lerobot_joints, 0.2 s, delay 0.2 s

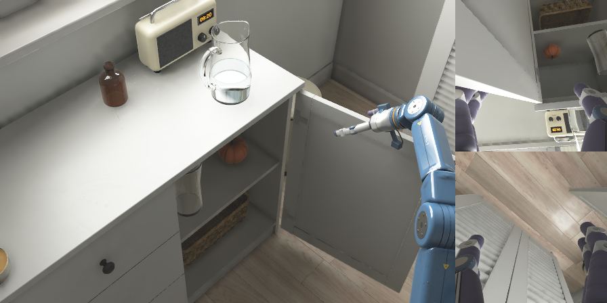R joints 133 0 53 0 -78 -90, 660 -225 602, 0 0 -100, 0 100 0, 126, tips 0 -75 146, 12 74 147, -12 74 147. L joints 143 -8 53 -33 -60 -41, 747 270 772, 53 50 -69, -59 80 12, 118, tips 0 68 145, 12 -67 147, -12 -67 147. Torso joints 219. Camera -359 626 1879, 67 0 -74, 0 -100 0
{"right_j1.pos": 132.7, "right_j2.pos": 0.0, "right_j3.pos": 53.3, "right_j4.pos": 0.0, "right_j5.pos": -78.5, "right_j6.pos": -90.0, "right_grip.pos": 100, "right_thumb_x.pos": 0.0, "right_thumb_y.pos": -74.9, "right_thumb_z.pos": 145.6, "right_index_x.pos": 11.5, "right_index_y.pos": 73.6, "right_index_z.pos": 146.7, "right_middle_x.pos": -11.5, "right_middle_y.pos": 73.6, "right_middle_z.pos": 146.7, "left_j1.pos": 142.5, "left_j2.pos": -7.6, "left_j3.pos": 52.6, "left_j4.pos": -32.8, "left_j5.pos": -59.7, "left_j6.pos": -40.6, "left_grip.pos": 94, "left_thumb_x.pos": 0.0, "left_thumb_y.pos": 68.4, "left_thumb_z.pos": 145.5, "left_index_x.pos": 11.5, "left_index_y.pos": -66.9, "left_index_z.pos": 146.7, "left_middle_x.pos": -11.5, "left_middle_y.pos": -67.5, "left_middle_z.pos": 146.9, "t1.pos": 219.0}

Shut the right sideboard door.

{"right_j1.pos": 132.6, "right_j2.pos": 0.0, "right_j3.pos": 53.1, "right_j4.pos": 0.0, "right_j5.pos": -78.6, "right_j6.pos": -90.0, "right_grip.pos": 100, "right_thumb_x.pos": 0.0, "right_thumb_y.pos": -74.9, "right_thumb_z.pos": 145.6, "right_index_x.pos": 11.5, "right_index_y.pos": 73.6, "right_index_z.pos": 146.8, "right_middle_x.pos": -11.5, "right_middle_y.pos": 73.6, "right_middle_z.pos": 146.8, "left_j1.pos": 145.9, "left_j2.pos": -4.8, "left_j3.pos": 57.2, "left_j4.pos": -31.8, "left_j5.pos": -63.4, "left_j6.pos": -48.6, "left_grip.pos": 94, "left_thumb_x.pos": 0.0, "left_thumb_y.pos": 69.0, "left_thumb_z.pos": 145.4, "left_index_x.pos": 11.5, "left_index_y.pos": -67.2, "left_index_z.pos": 146.6, "left_middle_x.pos": -11.5, "left_middle_y.pos": -67.8, "left_middle_z.pos": 146.8, "t1.pos": 218.9}
